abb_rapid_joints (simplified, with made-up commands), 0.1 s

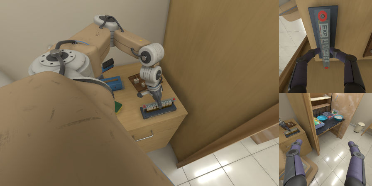R joints 104 135 -45 142 -52 50 -160, 221 -380 445, 76 48 -44, 53 -85 0, 126, tips 0 -74 146, 0 74 147. L joints 86 60 -101 129 -70 -23 49, 334 313 83, 25 -7 -97, 27 96 0, 20, tips 0 18 146, 0 -19 146. Torso joints 526. Base. Head 58 50. Camera 58 65 591, 34 55 -76, 85 -53 0
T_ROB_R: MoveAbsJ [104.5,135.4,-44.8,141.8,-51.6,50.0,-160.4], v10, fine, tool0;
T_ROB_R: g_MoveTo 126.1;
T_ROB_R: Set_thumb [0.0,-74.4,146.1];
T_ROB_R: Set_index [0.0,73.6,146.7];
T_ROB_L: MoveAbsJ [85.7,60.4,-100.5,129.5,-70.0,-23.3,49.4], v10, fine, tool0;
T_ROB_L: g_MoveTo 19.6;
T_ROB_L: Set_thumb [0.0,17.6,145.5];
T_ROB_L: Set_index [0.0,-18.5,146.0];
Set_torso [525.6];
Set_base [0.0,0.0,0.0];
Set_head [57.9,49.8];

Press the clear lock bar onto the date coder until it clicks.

T_ROB_L: MoveAbsJ [85.0,60.3,-100.7,129.1,-69.3,-24.1,48.9], v30, fine, tool0;
T_ROB_L: g_MoveTo 4.9;
T_ROB_L: Set_thumb [0.0,-2.3,136.7];
T_ROB_L: Set_index [0.0,11.4,131.4];
Set_head [57.8,49.8];
